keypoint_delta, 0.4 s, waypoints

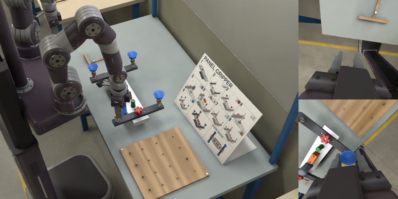R -118 1271 1074, 1 100 -1, -23 -1 -97, 48. L -492 1281 1614, 0 100 0, 39 0 -92, 37. Base. Camera 1448, 0 74 67, 100 0 0

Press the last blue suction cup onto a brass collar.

R476499522495499492501500511 L500500500500500500500500500
